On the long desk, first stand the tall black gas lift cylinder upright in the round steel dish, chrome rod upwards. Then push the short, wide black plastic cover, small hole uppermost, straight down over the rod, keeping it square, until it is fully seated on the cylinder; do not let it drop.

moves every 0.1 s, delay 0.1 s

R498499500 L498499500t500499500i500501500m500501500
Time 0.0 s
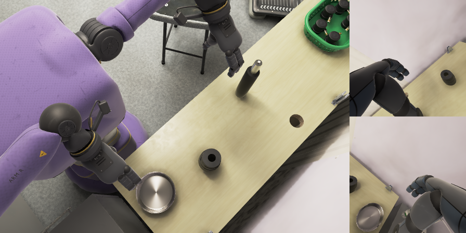C573 R469659265500600500569500427083t517489604i526592607m507592607e399620229 L530652337501600500431500573083t517511604i526408607m507408607e504655412

R492497496 L505501506499499501500t500489501i500511500m500511500
R481493490 L516506516496497502500t500493502i500505501m500503501
R472490484 L526511523493495503500t500494501i500504500m500504500
R467488480 L533514528492494505500t500496500i500504500m500504500
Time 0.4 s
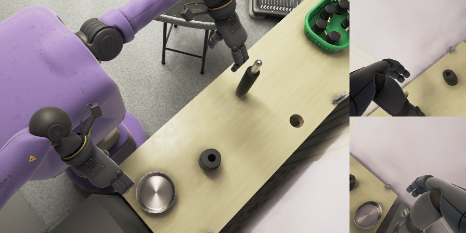C573 R464657263500600500569500427083t517489604i526592607m507592607e396620226 L535654342499600496429502570074t517504606i526414607m507414607e506663410

R465487479 L536515532491492507500i500503499m500503499e503539490
R464487480 L537517535489491507500i500504500m500504500e493527503
R467488482 L537517536488490507500t500492501i500506500m500503500e491520506
R470490484 L536517535488489508500t500483500i500512500m500506500e494516502
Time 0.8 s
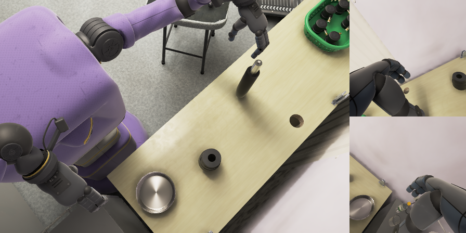C573 R450652253501600500569500427083t517489604i526592607m507592607e383620217 L551662356490597478421505561065t517499606i526418607m507418607e508681406

R475492485 L535519532488489508500t500502500i500500499m500500499e497513499
R478492486 L534523531488489507500i500497500m500498500
R484494491 L531529529488489507500i500496500m500496500
L528535527488490507500
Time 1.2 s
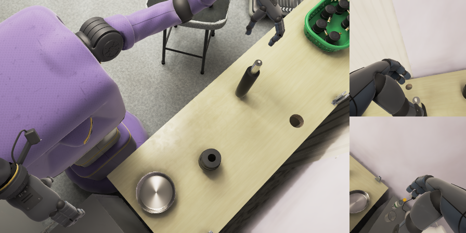C573 R440649247500600500569500427083t517489604i526592607m507592607e371621212 L567671369483589458411505546062t517498606i526420607m507420607e506688406

L523541523489490507500
L517545517490491507500
L511546511491493505500
L506544507493494504500
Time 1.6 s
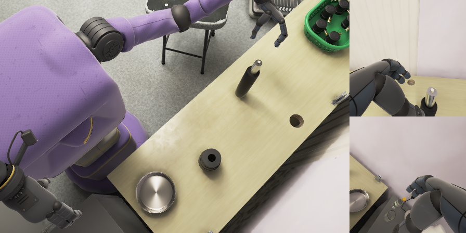C573 R439649247500600500569500427083t517489604i526592607m507592607e370621212 L577690378480578440406501533065t517500606i526420607m507420607e504697403

L502540503
L500535501499499500500
L499524500
L498509500
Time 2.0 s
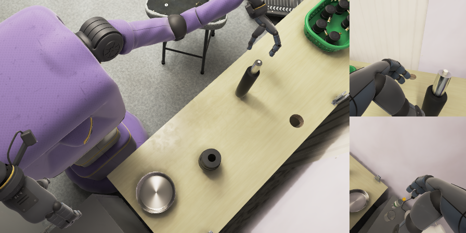C573 R439649247500600500569500427083t517489604i526592607m507592607e370621212 L579707379481574436404500529065t517500606i526420607m507420607e500707400

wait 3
R498499500
hold
R496498500 L498496500
L497495500
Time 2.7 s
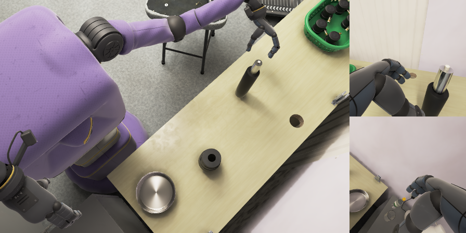C573 R439649247500600500569500427083t517489604i526592607m507592607e370621212 L578709379481574436404500529065t517500606i526420607m507420607e500708400

hold
R498498500
L499499500
L499499499
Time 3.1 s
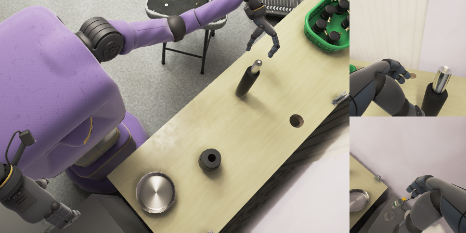C573 R438649247500600500569500427083t517489604i526592607m507592607e370621212 L578708379481574436404500529065t517500606i526420607m507420607e500708400

L496503492
L493509482
L491513476
L490513476
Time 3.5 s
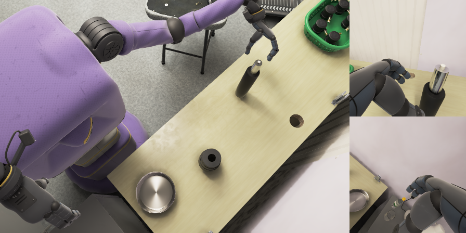C573 R438648247500600500569500427083t517489604i526592607m507592607e369621212 L577710375481574436404500529065t517500606i526420607m507420607e498711399

L491512478
L492511480
L494508484
L494507487
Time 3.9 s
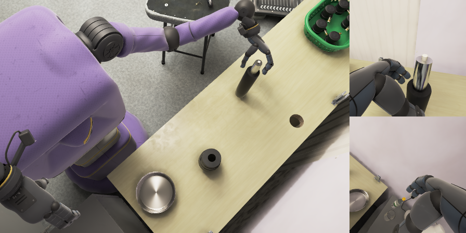C573 R438649247500600500569500427083t517489604i526592607m507592607e370621212 L574717366481574436404500528065t517500606i526420607m507420607e494718395

L496503492
hold
L499498500
hold
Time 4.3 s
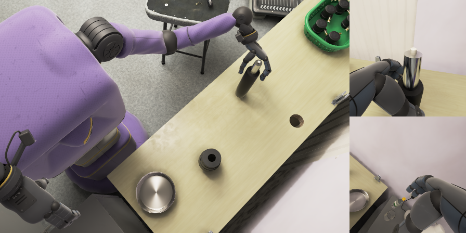C573 R438649247500600500569500427083t517489604i526592607m507592607e370621212 L573719362481574436404500528065t517500606i526420607m507420607e493720393

Lt500498500i500503500m500503500
Lt500497500i500505500m500505500
Lt500497500
Lt500497500i500505500m500505500
Lt500497500i500505500m500505500
Lt500497500i500505500m500505500
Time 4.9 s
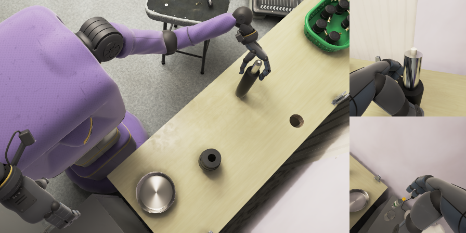C573 R438649247500600500569500427083t517489604i526592607m507592607e370621212 L573719362481574436404500528057t517497606i526425607m507425607e493720393

Lt500497500i500505500m500505500
Lt500497500i500505500m500505500
Lt500497500i500505500m500500499
Lt500497500i500505500m500499500
Lt500502500i500505500
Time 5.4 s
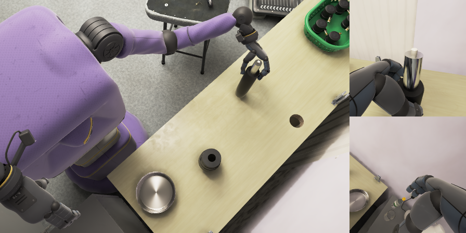C573 R438649247500600500569500427083t517489604i526592607m507592607e370621212 L573719362481574436404500528047t517493606i526431607m507431607e493720393

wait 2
Li500505500
Li500505500
Lt500499500i500502500m500501500
Lt500488499i500509498m500505499
Lt501478498i500516496m500509498
L498497500t501474496i500518494m500510497
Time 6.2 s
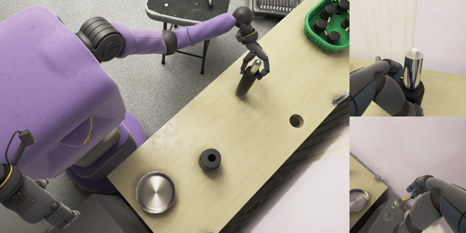C573 R438649247500600500569500427083t517489604i526592607m507592607e370621212 L573719362481574436404500528044t517493606i526432607m507432607e493720393

L498488500
L498475500t502473495i500520494m500512497
L499458501
L499445502
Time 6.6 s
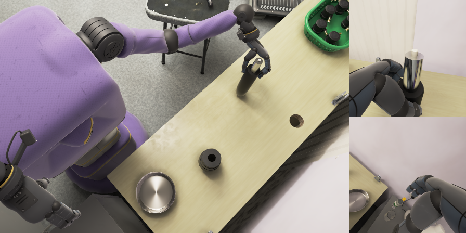C573 R439649247500600500569500427083t517489604i526592607m507592607e370621212 L573714362481574436404500528043t516492606i526433606m507433606e494719394

L495442497500502500500
L490445489500505500500
L481458478500507500500
L472472467499509500500
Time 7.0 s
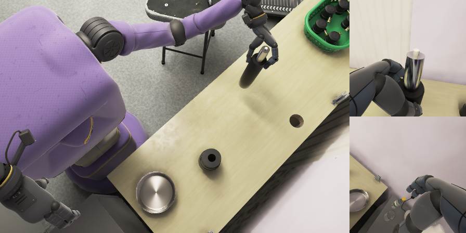C573 R438648247500600500569500427083t517489604i526592607m507592607e369621212 L570692358478575437406500533043t516492606i526434606m507434606e501709396

L466484460499511500500
L464492458500512500500
L464495458500513500500
L464496458499514500500
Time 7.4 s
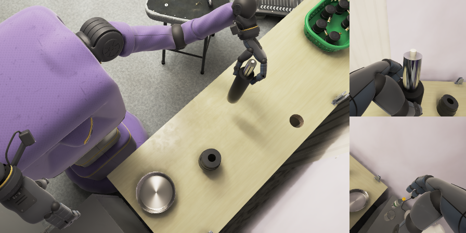C573 R438649247500600500569500427083t517489604i526592607m507592607e369621212 L555687341467575442413500549043t517492606i526434606m507434606e502710393

L464495458499515500500
R498499500 L464495458499515500500
L464496458499515500500
L465496458499515500500
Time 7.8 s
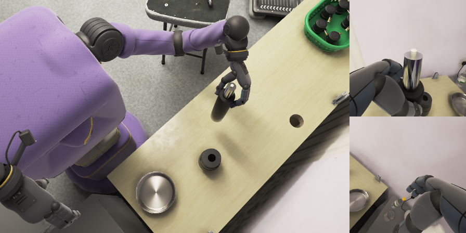C573 R438649247500600500569500427083t517489604i526592607m507592607e369621212 L539687322455575451426500567043t517492606i526434606m507434606e503713388

L465496457500516500500
L464495457500516500500
L464495457499516500500
L464496457499516500500
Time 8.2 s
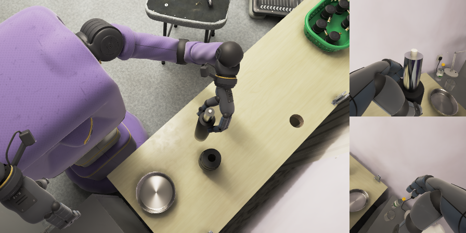C573 R438649247500600500569500427083t517489604i526592607m507592607e370621212 L524687303445575463444500583043t517492606i526434606m507434606e507712379

L464496458499515500500e505501460
L464496457500515500500
L464496457500515500500
L464496457500514500500
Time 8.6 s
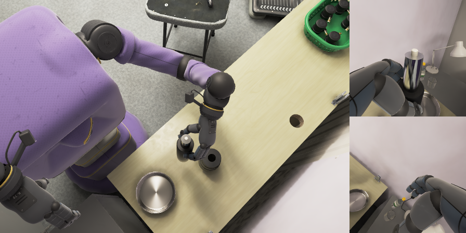C573 R438649247500600500569500427083t517489604i526592607m507592607e370620212 L508687284437574478466499594043t517492606i526434606m507434606e510712362

L464496457499513500500
L464496458499513500500
L466501461500512500500
L468509464500511499500
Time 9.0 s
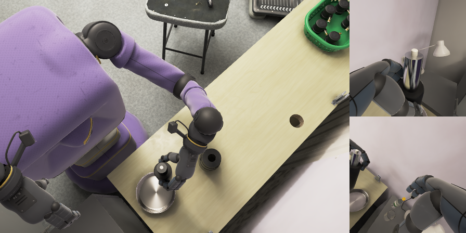C573 R438649247500600500569500427083t517489604i526592607m507592607e370620212 L493688265433574491486500599043t517492606i526434606m507434606e509711343

L476519473499509499500
L485525483499507500500
L492527493500505500500
L497523498500504500500
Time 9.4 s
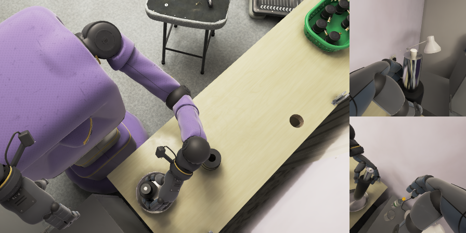C573 R438649247500600500569500427083t517489604i526592607m507592607e370620212 L483698254433574500499500600043t517492606i526434606m507434606e503713334

L499513500500503500500
L500502501
hold
L500496501
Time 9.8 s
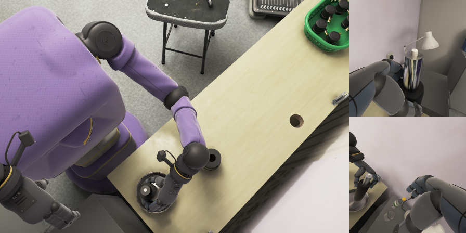C573 R438649247500600500569500427083t517489604i526592607m507592607e370620212 L483704254433574502503500600043t517492606i526434606m507434606e501716335

hold
hold
hold
L500496502
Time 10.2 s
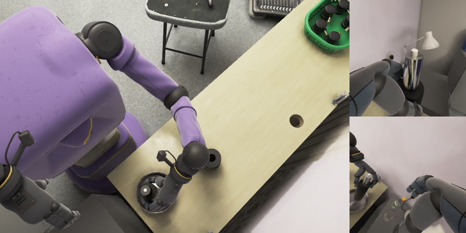C573 R438649247500600500569500427083t517489604i526592607m507592607e369620212 L483704254433574502503500600043t517492606i526434606m507434606e501716335

hold
hold
hold
L503508504
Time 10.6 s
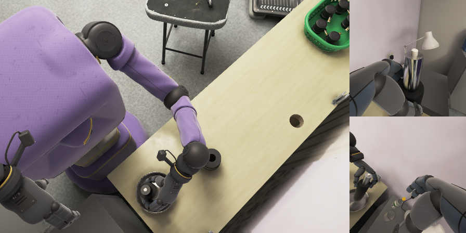C573 R438649247500600500569500427083t517489604i526592607m507592607e370620212 L483704254433574502503500600043t517492606i526434606m507434606e501716335

L505519507
L504522506
L502518503
L500514501t503473495m500511498e493508502
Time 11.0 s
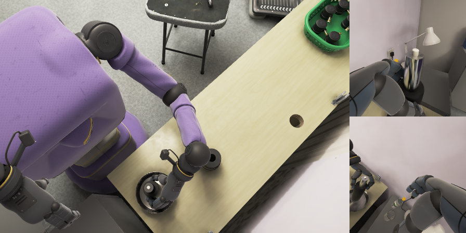C573 R438649247500600500569500427083t517489604i526592607m507592607e370620212 L485713256433574502503500600043t517492606i526434606m507434606e500719339

L499509501e494507500
L499503501e498502500
hold
hold
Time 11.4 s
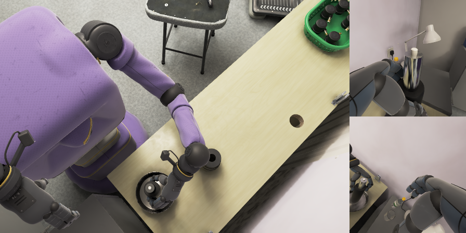C573 R438648247500600500569500427083t517489604i526592607m507592607e370620212 L485716256433574501503501600043t518492606i526434606m507434606e498722340

hold
L499501501t501479497i500514496m500508498
Lt500493500i500505499m500503500
L499500501t500501500i500499500m500499500
L500498501t500503500i500497500m500497500
L509495501t500504500i500495500m500495500
L519492500t499515499i500483500m500483500
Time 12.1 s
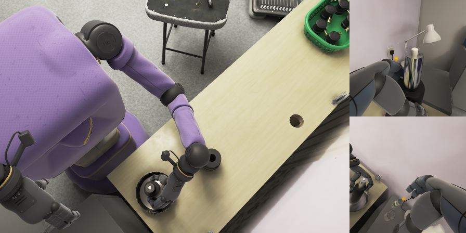C573 R438649247500600500569500427083t517489604i526592607m507592607e370621212 L486716256433574502503500600048t519495606i526431607m507431607e498721340

L530489501500498500500t499516498i500477500m500480500
L537488503500496500500t499512498m500484500
L541490509500493499500m500491499
L543493517500490499500i500496500
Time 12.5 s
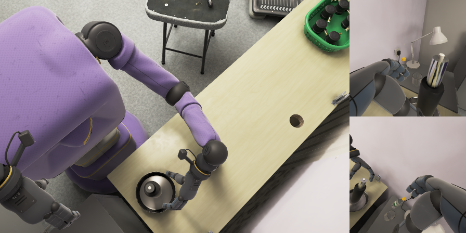C573 R438649247500600500569500427083t517489604i526592607m507592607e370620212 L500712257433574499498500600083t518511604i526410607m507410607e503716339

L541499525500488499500t499500500
L539503530500488499500
L537505533500488499500
L536506533500487499500
